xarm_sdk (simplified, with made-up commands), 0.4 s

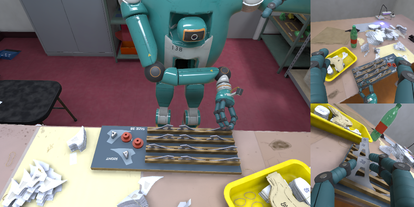R 418 156 90, 96 -2 -27, 15 -81 57, 24, tips 0 -20 145, 12 21 147, -12 22 147. L 405 221 496, 76 -41 -50, -44 -90 7, 126, tips 0 75 145, 12 -74 147, -12 -74 147. Base. Camera 881 -97 716, -67 -4 -74, -5 100 -1
right.set_servo_cartesian([418.0, 156.3, 90.0, 115.5, -50.8, 68.8])
right.set_gripper_position(162)
right.move_thumb(0.0, -19.9, 145.4)
right.move_index(11.5, 20.7, 146.6)
right.move_middle(-11.5, 21.6, 146.8)
left.set_servo_cartesian([404.8, 221.0, 496.2, 171.5, -59.9, -18.7])
left.set_gripper_position(850)
left.move_thumb(0.0, 75.1, 145.4)
left.move_index(11.5, -74.1, 146.5)
left.move_middle(-11.5, -74.1, 146.5)
base.move(0.0, 0.0, 0.0)

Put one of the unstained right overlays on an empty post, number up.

right.set_servo_cartesian([432.0, 155.4, 138.9, 120.7, -49.2, 64.8])
right.set_gripper_position(140)
right.move_thumb(0.0, -17.9, 145.2)
right.move_index(11.5, 20.1, 146.6)
right.move_middle(-11.5, 19.3, 146.5)
left.set_servo_cartesian([404.7, 221.0, 496.5, 171.5, -59.9, -18.7])
